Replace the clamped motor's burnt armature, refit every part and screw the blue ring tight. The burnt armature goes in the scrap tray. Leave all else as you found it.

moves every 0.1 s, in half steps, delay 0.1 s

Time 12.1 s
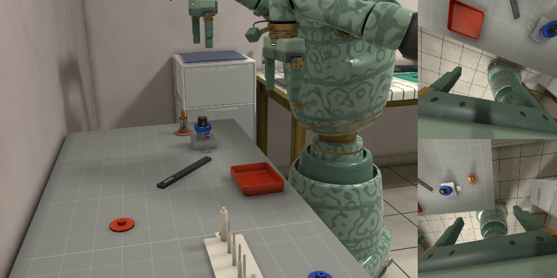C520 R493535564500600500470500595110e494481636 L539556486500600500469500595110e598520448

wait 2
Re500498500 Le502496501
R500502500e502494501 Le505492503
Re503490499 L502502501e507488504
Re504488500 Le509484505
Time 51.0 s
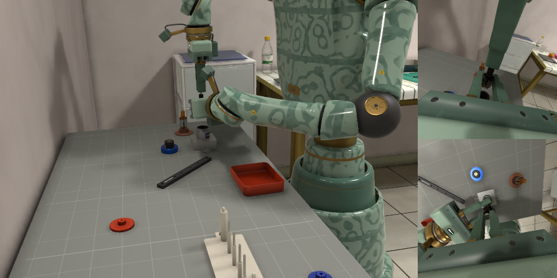C520 R491558516500600500485500599012e481470579 L490571518465524590593501536021e577556442

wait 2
R502500501
hold
R502500501
R502502501
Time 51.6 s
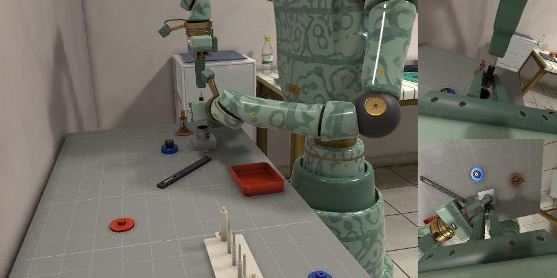C520 R491555515500600500485500599012e481469579 L490573518465526590593500536021e577556442

hold
hold
hold
R494498511 L506492489498500499500
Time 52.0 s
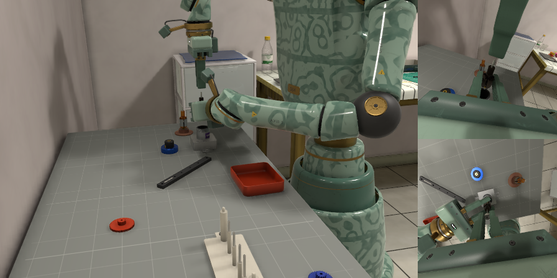C520 R491556516500600500485500599012e481469579 L490573518465526590593500536021e577556442

R488498523 L513486475494500499500
R482498538 L522482459479500493500
R476500549 L528482447463502485500
R472500553 L531484437456502481500
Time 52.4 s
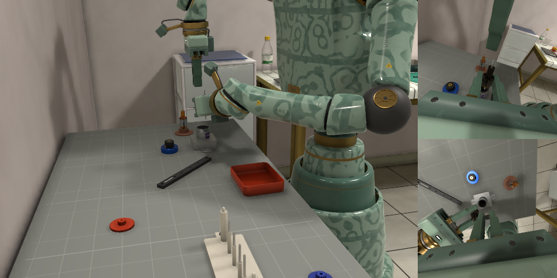C520 R488555522500600500485500599012e480468584 L493570511466537586593500536021e578552436

R472500553e498490546 L533486434455500483500e495458463
R472500553 L535490430455500483500e493430449
R474502552 L536494428453500482500
R474510552 L533494425453500482500
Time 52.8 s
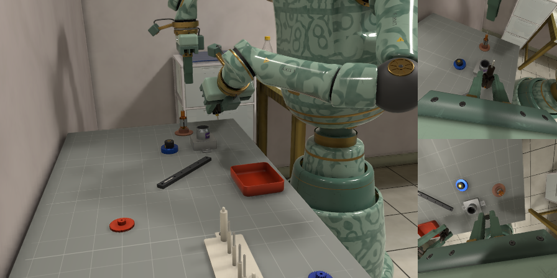C520 R482556533500600500485500599012e479467595 L500567496473568568593501536021e577537423

R475520548 L534498428454500480500
R479532539 L535500426454500480500
R486544531 L536500424453502482500
R492550519 L537498422453502482500
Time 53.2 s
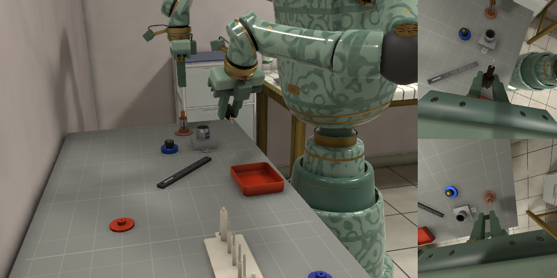C520 R477561543500600500485500599012e479469604 L508567480484590541593500536021e575523416

R497548510e490538502 L536498424453500482500
R500536504e492534502 L537502422453500482500
R500522500e495526502 L537508427454500480500
R501510498e496518503 L533520429454500480500
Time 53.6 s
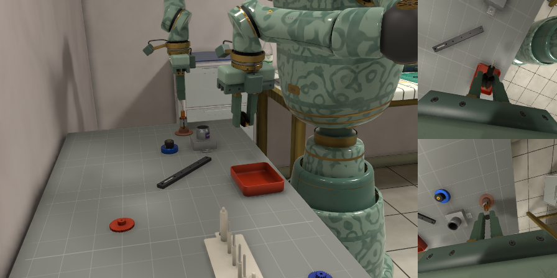C520 R476571545500600500485500599012e477476605 L516567464496600508593501536021e574515413

R500504500e498510504 L529534436455500483500
R500502500 L523544453465500486500
R502500501 L515550472474500489500
L508542486487502495500
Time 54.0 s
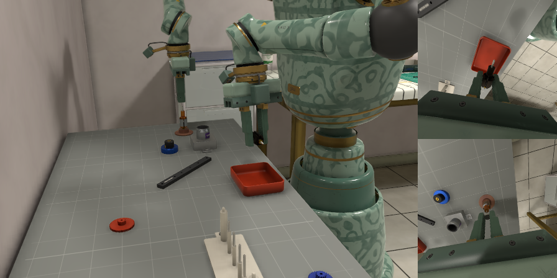C520 R476572545500600500485500599012e476479606 L521575452508598480593500536021e570513414

L503528495
L503514499
L502504501500500500500
hold
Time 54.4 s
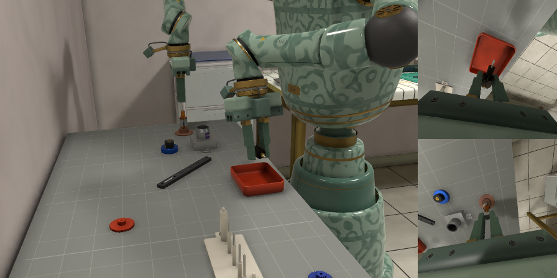C520 R476572545500600500485500599012e476479606 L522581450509597476594500535021e569516415

hold
R504508497 L501512503
R506516497 L501526503
R504518497 L502540501
R502514501 L502546501
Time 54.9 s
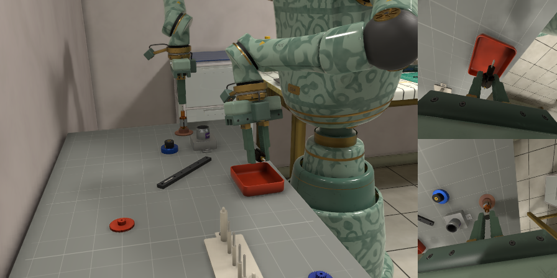C520 R477574544500600500485500599012e476480605 L522584451509597476594500535021e569518416

R502510501 L502540501
R502508501 L502532501
R500508500 L502524501
R500510500 L502516501
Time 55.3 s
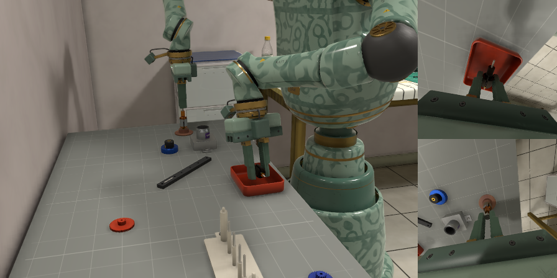C520 R477576544500600500485500599012e476482604 L522593451509597476594500535021e570523418

R502514501 L502512501
R501518503 L499512502
R501522503
R501522503
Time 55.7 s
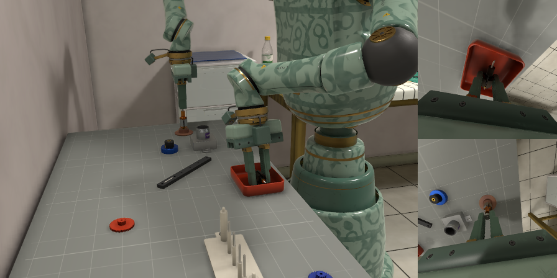C520 R477577544499600500485500599012e476482604 L523596451509597475594500535021e570525418

hold
hold
hold
R502516501 L500502500
R502520501 L500498500
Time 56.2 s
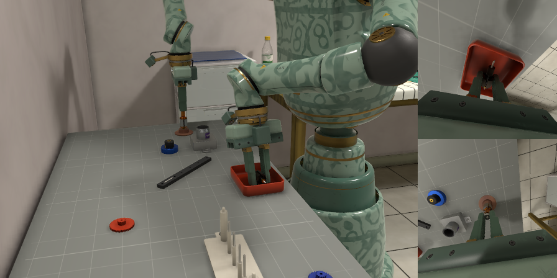C520 R477578544499600500485500599012e475483603 L522596451509596475594500535021e570525418

R501520503 L498496499
R501520503 L498496499500500500513
hold
hold
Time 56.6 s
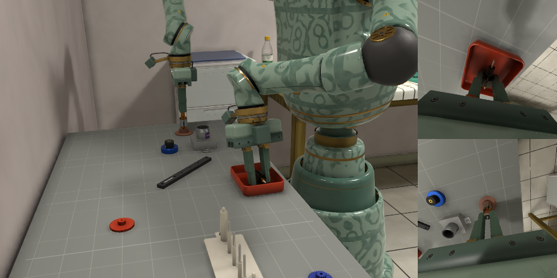C520 R477579544499600500485500599012e475484603 L522595451509597476594500535034e570524418

L499500502
hold
hold
hold
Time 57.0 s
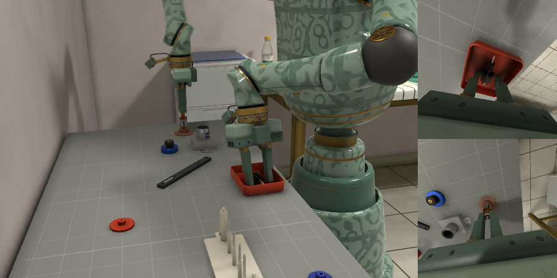C520 R477580544499600500485500599012e475484603 L522595451509597476594500535034e570524418

hold
hold
L496500498
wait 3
R502508501 L498490504
R502498501 L497476505
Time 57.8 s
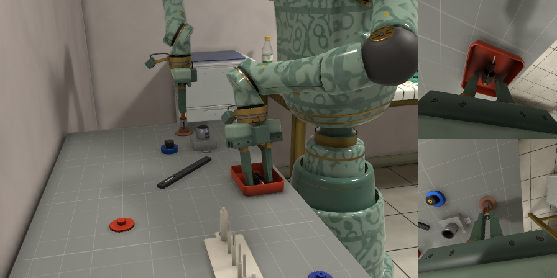C520 R477580544499600500485500599012e475484603 L522595451509597476594500535034e570524418

R501488503 L498458508
R502474501 L502444513
R502458501 L507438513
R501444498 L510438507
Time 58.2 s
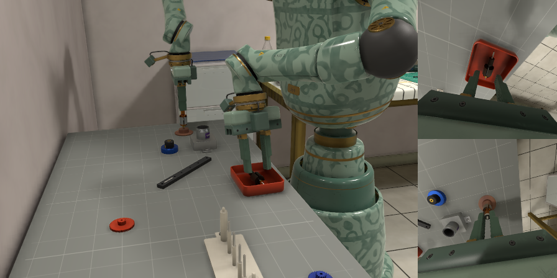C520 R477577544500600500485500599012e476482604 L522587452509597476594500535034e568520417

R506434489 L515438506
R513432475 L518440505
R524448454 L519446503
R536468433 L517452502
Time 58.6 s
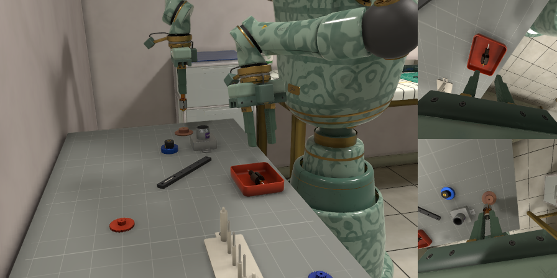C520 R478564541500600500485500599012e477474605 L524573454509597476594500535034e568512414

R543486419e503496418 L512464502
R544498417e507502411 L506478501
R539506426 L504490500
R532514440 L502496501
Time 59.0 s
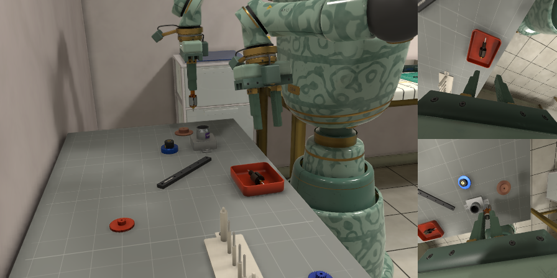C520 R487560525500600501485499599012e478472588 L527565455509597476594500535034e569506413

R521534461
R512550482
R505550496
R502542501
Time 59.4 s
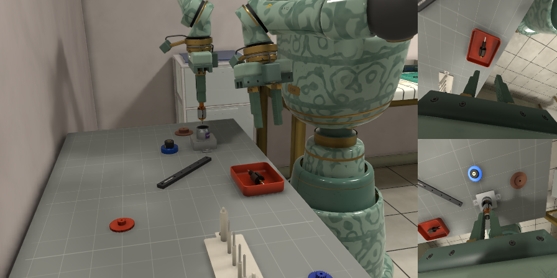C520 R491566516500600501485500599012e479478578 L527564455509597476594500535034e569506413

R500532500
R502526501
R502524501
R502524501
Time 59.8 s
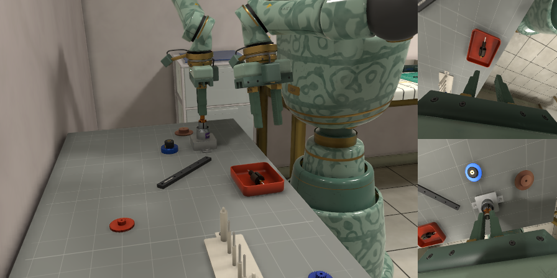C520 R491574516500600500485500599012e478483576 L527564455509597476594500535034e569506413

R500522500
R500518500
R502510501
hold
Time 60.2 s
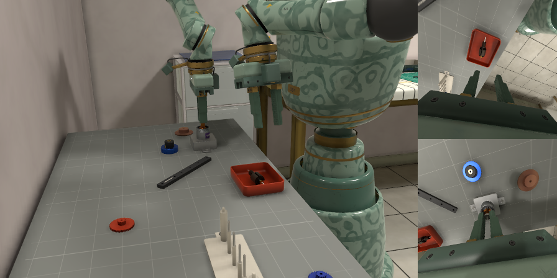C520 R491579515500600500485500599012e478486575 L527564455509597476594500535034e569506413

hold
R500502500501500498513
R500500500
hold
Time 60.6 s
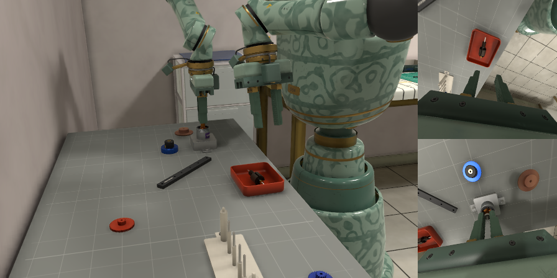C520 R491579515500600500485500599012e478486575 L527565455509597476594500535034e569506413

R501496503
R501486503
R500472500
R496460498
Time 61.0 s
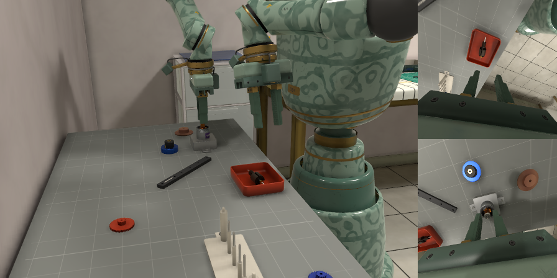C520 R491578516500600500485500599025e478486575 L527564455509597476594500535034e569506413

R488454496500500500506
R468464488
R447482481500500500506
R429500476
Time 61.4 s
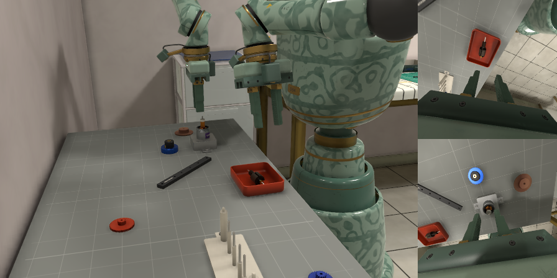C520 R488570514500600500485500599031e479481577 L527564455509597476594500535034e569506413

R421512474500500500505
R433530478
R452550484499500502500
R475558491
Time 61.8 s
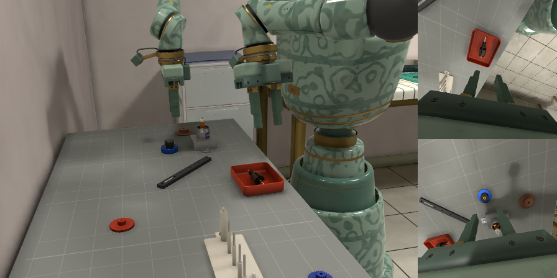C520 R472572509501600501485500599042e479486573 L527564455509597476594500535034e569506413

R490556497
R498542499
R500526500
R500512500
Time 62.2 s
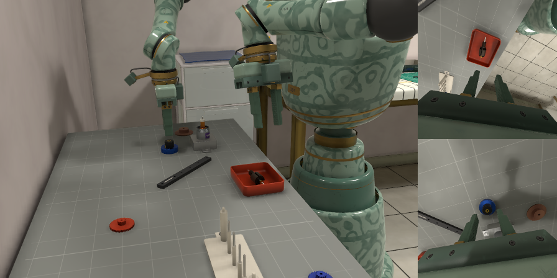C520 R469584508500600500485500599042e480494570 L527564455509597476594500535034e569506413

hold
R502500501
hold
R502500501500500500497
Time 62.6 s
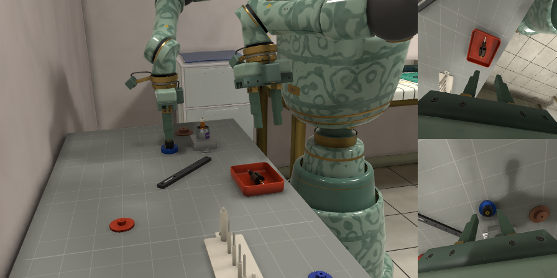C520 R469586508500600500485500599042e480495570 L527564455509597476594500535034e569506413

R502506501
R502514501
R502522501
R502528501
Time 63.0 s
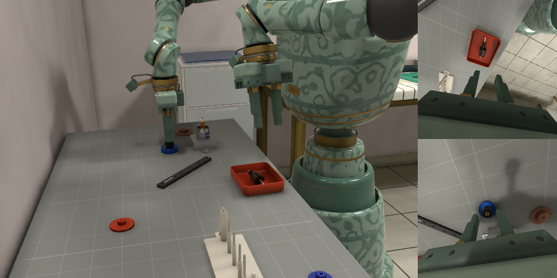C520 R469588508500600500485500599039e480497569 L527565455509597476594500535034e569506413

R502522501
R500512500500500500497
R500506500
R502504501500500500478
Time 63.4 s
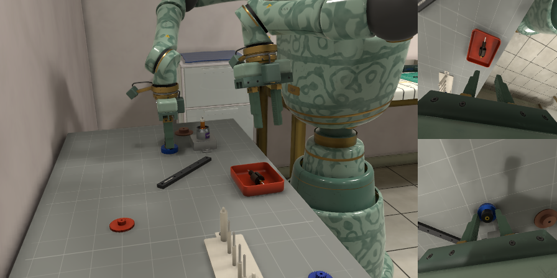C520 R469592508500600500485500599036e481500568 L527564455509597476594500535034e569506413

hold
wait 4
R500492500
R500480500500498500500
R500462500500490500500
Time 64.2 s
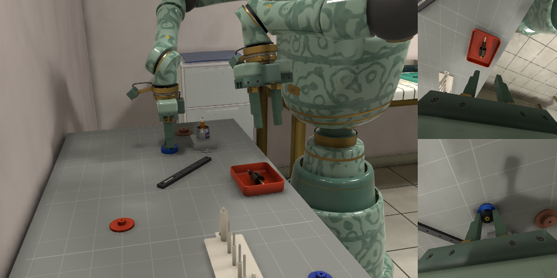C520 R469592508500600500485500599025e481500568 L527565455509597476594500535034e569506413

R502446501500480500500
R502436501500472500500
R500432500500468500500
R502432501500464500500
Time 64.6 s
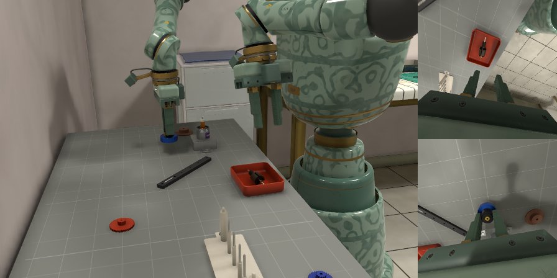C520 R469581508500600500472500596025e480492570 L527565455509597476594500535034e569506413

R505434503500464500500
R517438507500464500500
R530444512501464498500
R546460516501464498500
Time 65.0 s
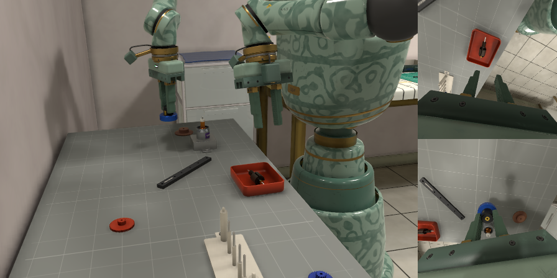C520 R471567509500600500447500585025e479482574 L527565455509597476594500535034e569506413

R557476521500464500500
R562490524500464500500
R563500522501464498500
R555518520501464498500
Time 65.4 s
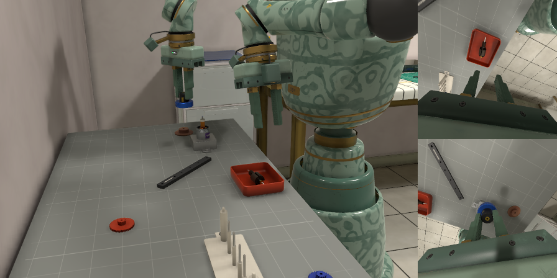C520 R482561513500600500426500567025e479475578 L527565455509597476594500535034e569506413

R543536516500466500500
R527550510500468500500
R512554504500468500500
R503546499500474500500
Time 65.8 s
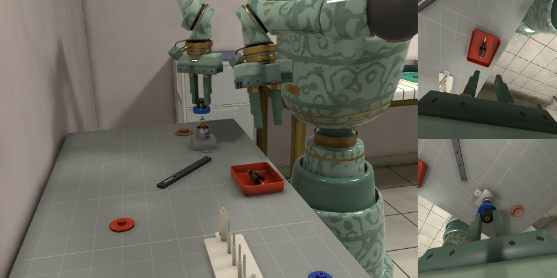C520 R491568516500600500411500545025e479478577 L527564455509597476594500535034e569506413

R501532498498482499500
R502524501500488500500
R499520502500490500500
R500518500
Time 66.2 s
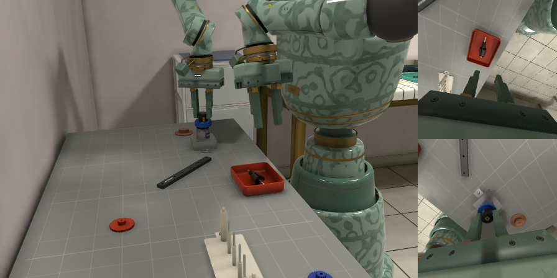C520 R492577516500600500405500531025e479483575 L527564455509597476594500535034e569506413

R502514501
R502508501
hold
hold
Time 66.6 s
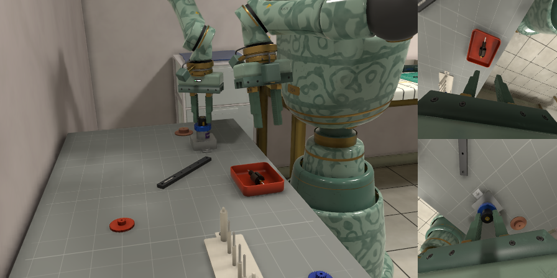C520 R491579516500600500404500529025e479485574 L527564455509597476594500535034e569506413

hold
R500500500500500500500
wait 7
R500500500500500500531
hold
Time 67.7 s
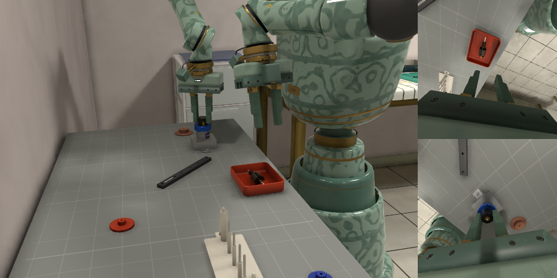C520 R491579516500600501404500528025e479485574 L527564455509597476594500535034e569506413

hold
R502498501
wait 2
R500502500
R502512501
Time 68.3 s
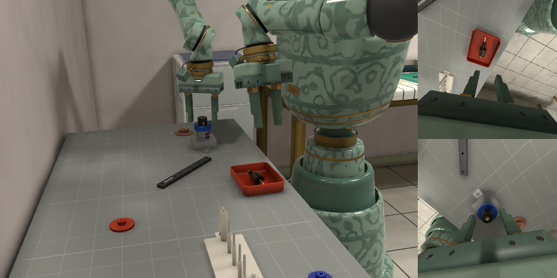C520 R491579516500600501404500528056e479485574 L527564455509597476594500535034e569506413

R503520499
R503520499
R503514499
R500508500
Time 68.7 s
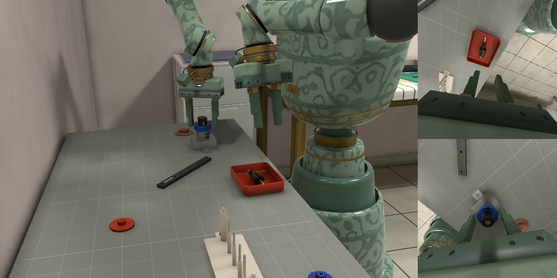C520 R491583516500600501404500528056e479487573 L527565455509597476594500535034e569506413

R500504500498500499479
hold
hold
hold
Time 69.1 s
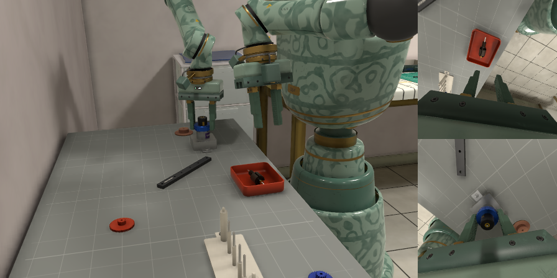C520 R491584516500600500404500528044e479488573 L527564455509597476594500535034e569506413

R504498500500510500500
R503500499500554500500
R503500499500598500500
R504500500500616500500
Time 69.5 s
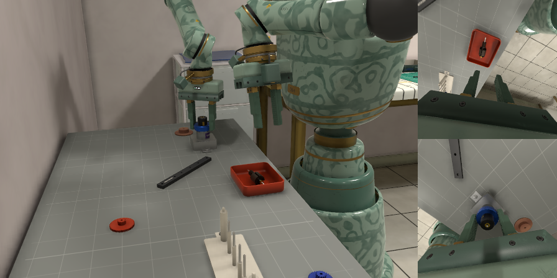C520 R491584516500600500410500545044e479489573 L527565455509597476594500535034e569506413

R504500500500620500500
R504500500501618498500
R504500500501618498500
R505500498501620498500
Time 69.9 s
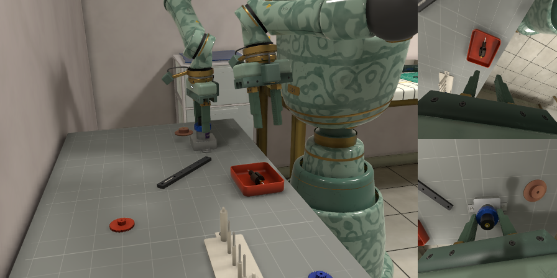C520 R491584516500600500477500597044e478492576 L527565455509597476594500535034e569506413

R505500498501620498500
R505500498501620498500
R504500497501620498500
R504500497501618498500
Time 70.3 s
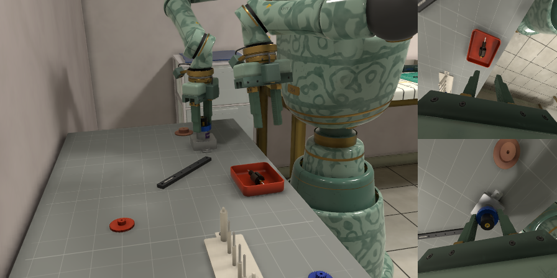C520 R491585516499600500562501579044e477497578 L527564455509597476594500535034e569506413

R504500497501620498500
R504500497501620498500
R504498497499618497500
R504498497498620499500
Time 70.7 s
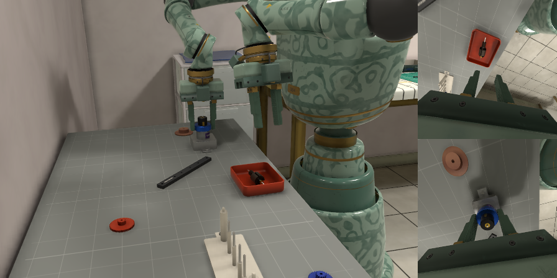C520 R491585516499600501600501501044e477503581 L527564455509597476594500535034e569506413

R502498496498620499500
R502498496498620499500
R502498496498620499500
R502498496498620499500
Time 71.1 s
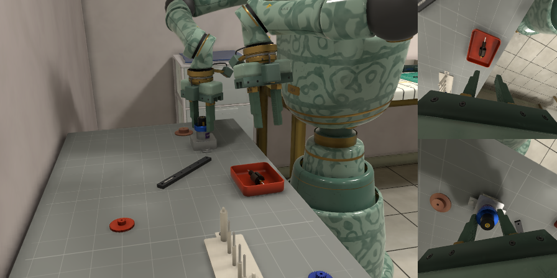C520 R491585516499600501564501423044e478509583 L527564455509597476594500535034e569506413

R502498496498618499500
R502498496498620499500
R502498496498620499500
R502498496500618500500e514544508
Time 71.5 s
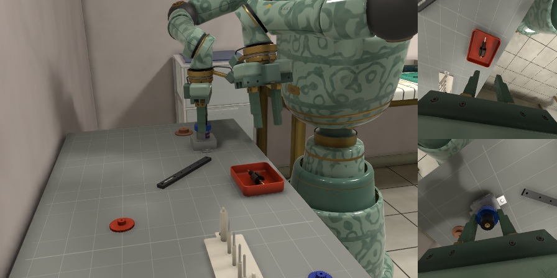C520 R491585516500600500479500402044e479517585 L527564455509597476594500535034e569506413

R502498496500620500500e513538505
R502498496498620499500e509524505
R502498496498620499500
R502498496500620500500
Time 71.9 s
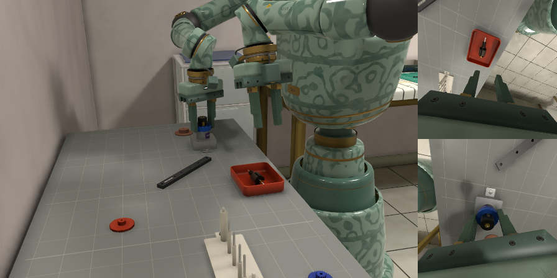C520 R491585516500600500411500455044e482524587 L527564455509597476594500535034e569506413

R502498496500610500500
R502498496498564499500
R502498496498522499500
hold
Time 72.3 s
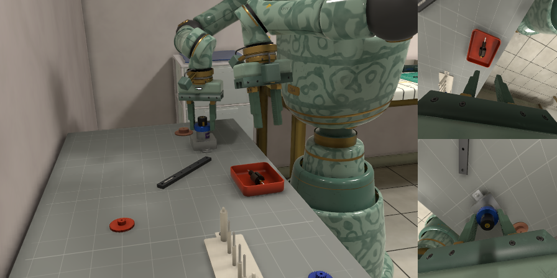C520 R491585516500600501403500525044e484530587 L527564455509597476594500535034e569506413

hold
R500500500500500500500
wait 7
R500500500500500500510
hold
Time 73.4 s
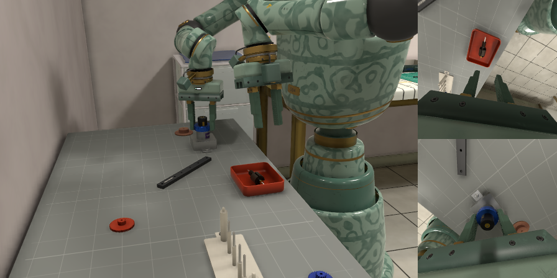C520 R491585516500600501404500526044e484530587 L527564455509597476594500535034e569506413

R502500501500498500500
R502498501498466499500
R502496501498418499500
R502496501499390502500
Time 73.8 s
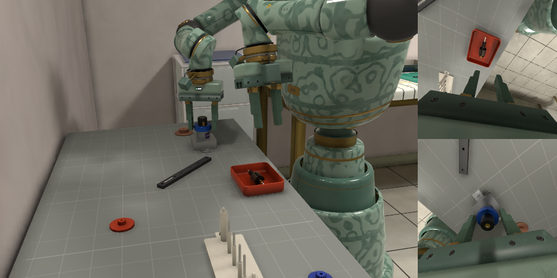C520 R491585516500600500401500516054e484529587 L527565455509597476594500535034e569506413

R502498501499386502500
R501500503500384500500
R501500503500382500500
R500498500500382500500
